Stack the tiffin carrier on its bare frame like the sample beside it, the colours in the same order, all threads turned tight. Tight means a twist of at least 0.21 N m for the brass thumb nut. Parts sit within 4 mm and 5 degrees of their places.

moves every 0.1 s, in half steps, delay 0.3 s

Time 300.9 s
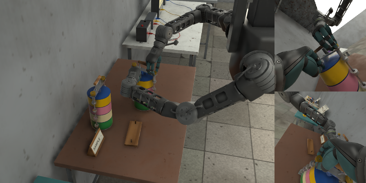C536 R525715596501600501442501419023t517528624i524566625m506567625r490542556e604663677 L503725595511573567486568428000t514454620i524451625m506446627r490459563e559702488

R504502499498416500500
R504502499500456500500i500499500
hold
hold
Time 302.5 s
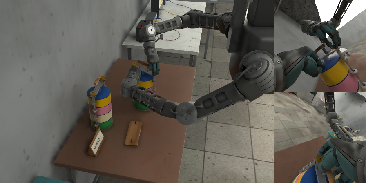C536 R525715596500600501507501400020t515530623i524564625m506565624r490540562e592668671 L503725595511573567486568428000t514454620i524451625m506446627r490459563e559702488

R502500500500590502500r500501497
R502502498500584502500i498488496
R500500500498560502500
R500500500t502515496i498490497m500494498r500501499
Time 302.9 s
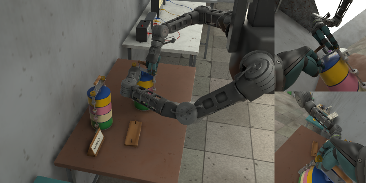C536 R525715596500600501442501419019t515530624i524565626m506564625r490541558e604664676 L503725595511573567486568428000t514453620i524451625m506446627r490459563e559702488

R500500500500506500500
Rt502517494i498490497m500493497r500501499
Rt502520493i498489496m500492496r500501499
Rt502518494i498490497m500493497
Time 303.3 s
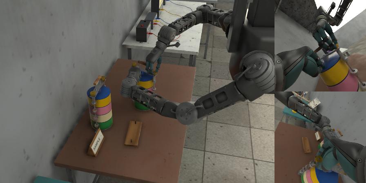C536 R525715596500600501422500437020t515529624i524564625m506564625r490542556e606663677 L503725595511573567486568428000t514453620i524451625m506446627r490459563e559702488

R500500500500496500500t501508498i499495499m500497499
R500500500500488500500t500499500i500501500m500501500r500499501
R502502500500466500500t500497500i500503500m500503500
R502502498500438498500t499497500m500503500
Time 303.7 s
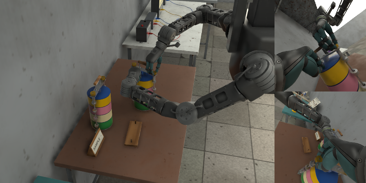C536 R525715596500600501423500436020t516529624i524565625m506564625r490543556e605663677 L503725595511573567486568428000t514454620i524451625m506446627r490459563e559702488

R502502498500418498500
R502502498500408498500
R504500499500404500500
R505500497498400500500
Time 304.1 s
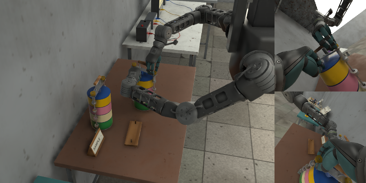C536 R525715596500600501453501412026t515526624i524568626m506567625r490542557e602664676 L503725595511573567486568428000t514454620i524451625m506446627r490459563e559702488

R505500497498410500500
R502502498500448500500
R502502500502482500500
Rr500499502
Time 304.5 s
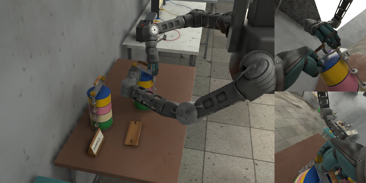C536 R525715596500600500520500402027t515526624i524568625m506567625r490542557e590670669 L503725595511573567486568428000t514453620i524451625m506446627r490459563e559702488

hold
R504502499500502498500t500504501i500495500m500501501r500498509
Rr500499508
Rt500504500i500497500m500501500
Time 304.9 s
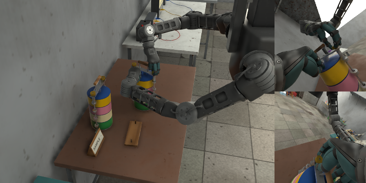C536 R525715596500600501528501404027t515526624i524568625m506568625r490541558e588670668 L503725595511573567486568428000t514454620i524451625m506446627r490459563e559702488

R504502501500502500500t500506500i500501500
Rt500506498i499496499m500497499e503492505
R504502499498502500500t501510497i499492498m500494499r500500497
R503502496498516500500t501510497i499491498
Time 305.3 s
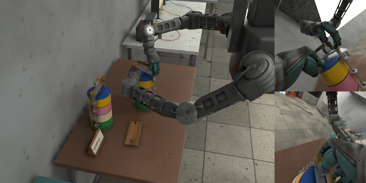C536 R525715596500600501527501404023t515529625i524566626m506569625r490540566e588670668 L503725595511573567486568428000t514454620i524451625m506446627r490459563e559702488

R502502498500552500500t502512497i499491498m500493498r500500497
R502502500502586500500t502515495i498491497r500500497
R502502500500598500500t502516495m499493497
R502502500500596500500t503519494i498489497m499491497r500500497
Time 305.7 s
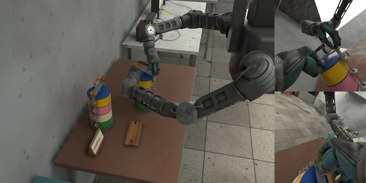C536 R525715596500600501511501401020t515531624i524564626m507567625r490540563e592668670 L503725594511573567486568428000t514454620i524451625m506446627r490459563e559702488

R502502500500592502500t503520493i498488496m499490496r500501497
R500502500500588502500t503521492i498487496
R500500500500566502500i497487496r500501497
R500500500500534502500r500501498
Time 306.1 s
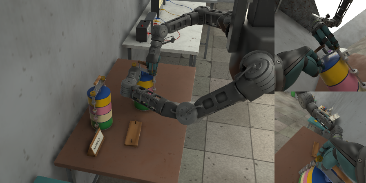C536 R525715596501600501445501417018t515532624i525564626m506566625r490541559e604664676 L503725594511573567486568428000t514454620i524451625m506446627r490459563e559702488

hold
hold
Rt505521493r500501499
R502500498500500500500
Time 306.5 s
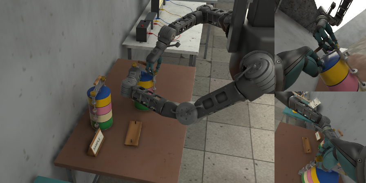C536 R526715596500600500422500437018t514532624i525564625m506566625r490542557e606664677 L503725594511573567486568428000t514454620i524451625m506446627r490459563e559702488

hold
hold
hold
R500500500500494500500t503513496i498492498m500495498
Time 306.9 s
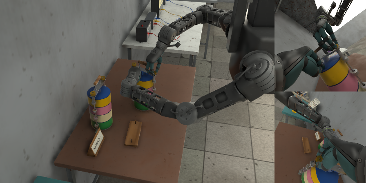C536 R526715596500600500422500437018t514532624i525564625m505566625r490543556e606664677 L503725594511573567486568428000t514454620i524451625m506446627r490459563e559702488

R500500500500486498500t500502500i500499500m500499500
R500500500500460498500t500498500i500502500m500502500
R502502500500434500500t499497500i500504500m500504500
R502502500500418500500
R502502500500408500500
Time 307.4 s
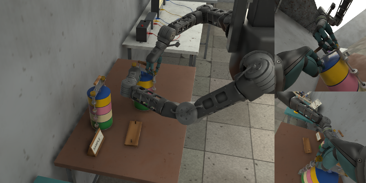C536 R525715596500600500425500433019t515531624i525564626m505566625r490543556e606664677 L503725594511573567486568428000t514454620i524451625m506446627r490459563e559702488

R502500498500402500500t500498500m500498500r500500501
R504502499500400500500r500499503
R504502499498416500500r500498504
R502500498498454500500
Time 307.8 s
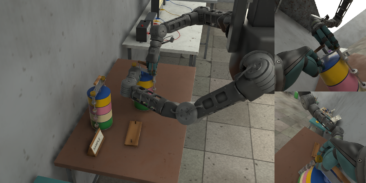C536 R525715596500600501481501402026t514528624i525569626m505570625r490543556e596668673 L503725594511573567486568428000t514454620i524451625m506446627r490459563e559702488

R504502499
Rt500499500i499500499m501501500r500499503
Rr500499504
Rt501499500i499500500r500500504
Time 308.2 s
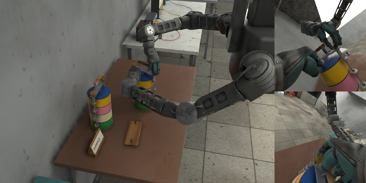C536 R525715596500600500528500404027t514526624i525569626m505567625r490541560e588670668 L503725595511573567486568428000t514454620i524451625m506446627r490459563e559702488

Rt501505500i500496500m500496500r500500504
R502502498502502500500i500496500
Ri500495500
Rt500499500i500496500m500501500
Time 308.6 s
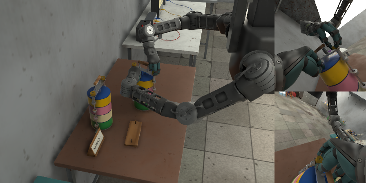C536 R525715596500600500528500404028t515526624i524568625m506568625r490540564e588670668 L503725595511573567486568428000t514454620i524451625m506446627r490459563e559702488

R502500500500502500500t500505499i499499500m500498500
Rt501515496i499495498m500493498r500500498
R502502500500502500500t502519494i498492497m500490496r500500497
R502502498500502500500
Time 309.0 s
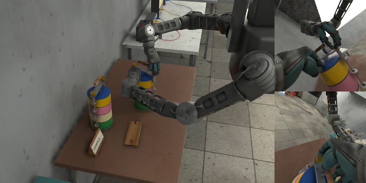C536 R525715596500600501527501404022t515528624i524565626m506567625r490540566e589670668 L503725594511573567486568428000t514454620i524451625m506446627r490459563e559702488

R502500498500504500500i498490497m499490496r500500497
R502500498500522500500t501517495r500500497e516488513
R502500498500542500500
R502500498500554500500t502519494i499490497m500489496r500500497
